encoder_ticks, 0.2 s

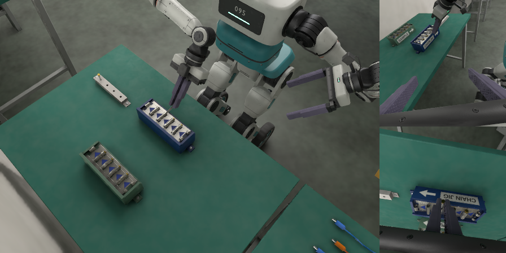R joints 110 8 -99 97 -107 81 -89, 532 29 925, 58 0 -82, 0 100 0, 8. L joints -24 57 73 126 123 -99 148, 298 343 1007, 45 -65 -61, -84 -53 -6, 128. Torso joints 246. Base. Camera 942 495 1790, -37 -36 -86, -68 73 -1
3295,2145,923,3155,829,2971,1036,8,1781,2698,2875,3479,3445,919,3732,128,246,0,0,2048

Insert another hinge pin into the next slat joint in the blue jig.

3292,2147,905,3174,783,2960,1066,0,1780,2699,2873,3478,3445,920,3731,128,246,0,0,2048
